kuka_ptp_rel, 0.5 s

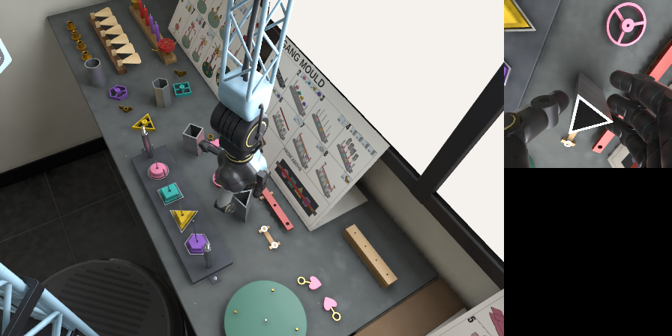R joints 55 74 -4 114 -28 -10 -7, 316 -413 75, 4 -2 -100, 93 -36 4, 45, tips 0 -35 176, 30 33 178, 0 33 178, -30 33 178. Torso joints 875. Camera -172 -514 905, 57 9 -82, 23 -97 6

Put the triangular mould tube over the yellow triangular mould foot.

PTP_REL {A1 0.02, A2 0.32, A3 -0.01, A4 -0.29, A5 0.00, A6 -0.03, A7 -0.01}
GRIP(30.0)
SET_thumb({thumb_x 0.0, thumb_y 9.5, thumb_z 0.1})
SET_index({index_x 0.0, index_y -8.9, index_z 0.1})
SET_middle({middle_x 0.0, middle_y -8.6, middle_z -0.3})
SET_ring({ring_x 0.0, ring_y -8.8, ring_z 0.1})
